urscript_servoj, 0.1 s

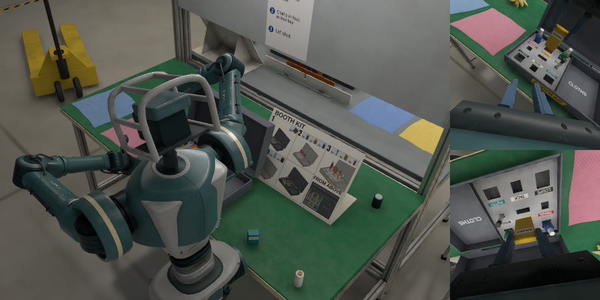R joints -55 140 28 97 -75 60 -51, 475 -349 965, 1 -22 -98, 100 2 0, 43. L joints 92 9 -117 99 -139 26 -114, 450 -145 948, 33 -67 -67, -87 -48 5, 30. Torso joints 442. Base. Camera -687 476 2094, 56 -52 -65, -68 -74 1
servoj([-0.9588, 2.4379, 0.4826, 1.6999, -1.3112, 1.0467, -0.8968]) # right
rq_move(156) # right
servoj([1.6141, 0.1631, -2.0409, 1.7253, -2.4187, 0.4519, -1.9966]) # left
rq_move(185) # left
set_torso([0.442])
set_base([0.000, 0.000, 0.0000])

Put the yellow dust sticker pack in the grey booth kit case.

servoj([-0.9521, 2.4372, 0.4856, 1.7000, -1.3069, 1.0539, -0.9003]) # right
rq_move(164) # right
servoj([1.6819, 0.1640, -2.0422, 1.7520, -2.3536, 0.4485, -2.0026]) # left
set_torso([0.421])
